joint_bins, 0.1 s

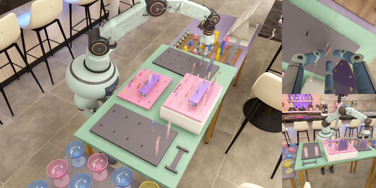R joints -40 41 65 -8 66 48, 463 397 93, 0 0 -100, 100 -9 0, 25, tips 0 -21 147, 17 10 146, -17 10 147. Torso joints 190. Base. Camera 779 -956 1019, -35 63 -69, 87 50 1

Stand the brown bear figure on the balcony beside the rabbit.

128 130 129 128 125 128 24 128 128 128 128 128 128 128 128 128 128 128 128 128
